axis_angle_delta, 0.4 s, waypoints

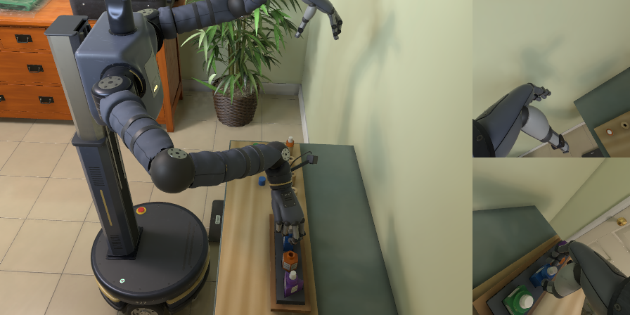R 543 -411 104, 0 0 -100, 35 -94 0, 33, tips 15 23 124, 24 71 125, 6 71 125, -10 41 66, -21 39 59. L 625 76 451, 0 0 -100, -100 0 0, 96, tips 15 12 123, 21 -106 124, 4 -106 125, -13 -107 122, -28 -104 102. Base. Camera 399 -1105 985, -1 75 -66, 100 3 2

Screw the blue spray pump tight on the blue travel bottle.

right position: 0.0 0.0 0.0; rotation: 0.00 0.00 1.00 41.5; gripper: 3.3; thumb: 0.0 0.0 0.0; index: 0.0 0.0 0.0; middle: 0.0 0.0 0.0; ring: 0.0 0.0 -0.1; little: 0.0 0.0 0.0
left position: 0.0 0.1 0.0; rotation: 0.17 -0.76 0.63 0.1
base: 0.0 0.0 0.0
